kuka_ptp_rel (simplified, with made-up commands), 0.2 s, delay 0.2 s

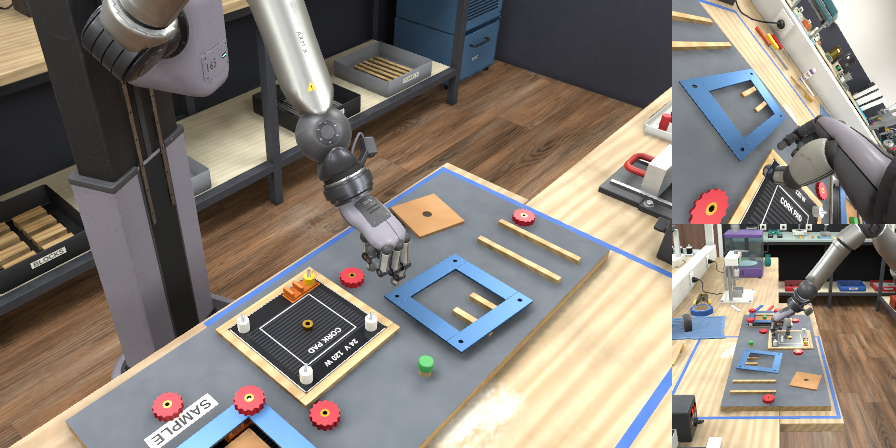R joints 140 2 -20 108 -50 7 62, 528 -303 86, 1 -1 -100, 92 -40 1, 15, tips 12 20 104, 13 59 106, 5 36 59, -8 34 53. Torso joints 777. Camera 690 -921 660, -28 74 -61, 94 35 0

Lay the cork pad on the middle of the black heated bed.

PTP_REL {A1 0.01, A2 -0.11, A3 0.03, A4 0.02, A5 0.06, A6 -0.03, A7 0.03}
GRIP(14.7)
